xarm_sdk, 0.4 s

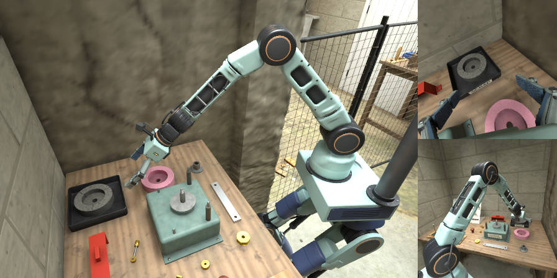R 726 -34 911, 69 5 -72, 7 -100 0, 138. Base. Camera 474 648 1527, -3 -82 -58, -100 4 0
arm.set_servo_cartesian([726.3, -33.8, 910.6, -179.7, -44.0, 3.9])
arm.set_gripper_position(850)
base.move(0.0, 0.0, 0.0)

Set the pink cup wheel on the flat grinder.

arm.set_servo_cartesian([650.1, -66.5, 901.2, -179.7, -43.5, 18.9])
base.move(0.1, 0.0, 0.0)
